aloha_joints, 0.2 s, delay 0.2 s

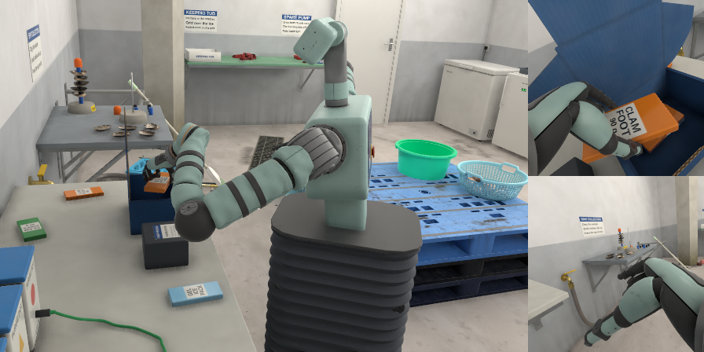R joints -39 115 -40 137 73 100 5, 266 -407 103, 73 51 -45, 66 -70 26, 61, tips 13 -11 103, 13 89 104, 5 37 63. L joints 53 47 -38 123 68 -109 129, 516 116 153, 17 -40 -90, -93 -36 -2, 38, tips 14 -3 104, 13 -69 105, 5 -38 53. Torso joints 232. Base. Camera -61 1277 668, 21 -91 -36, -97 -24 6
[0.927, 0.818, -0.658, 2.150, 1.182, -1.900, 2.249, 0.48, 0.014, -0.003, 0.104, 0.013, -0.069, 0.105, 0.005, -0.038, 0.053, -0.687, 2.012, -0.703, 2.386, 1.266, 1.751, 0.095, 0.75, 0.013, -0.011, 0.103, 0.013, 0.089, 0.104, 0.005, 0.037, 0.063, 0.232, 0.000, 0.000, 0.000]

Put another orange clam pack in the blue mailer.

[1.078, 0.537, -0.779, 1.839, 1.094, -2.134, 2.595, 0.28, 0.013, -0.019, 0.104, 0.014, -0.054, 0.104, 0.005, -0.038, 0.052, -0.687, 2.012, -0.704, 2.386, 1.263, 1.753, 0.095, 0.76, 0.013, -0.010, 0.103, 0.014, 0.089, 0.104, 0.005, 0.037, 0.063, 0.232, 0.000, 0.000, 0.000]
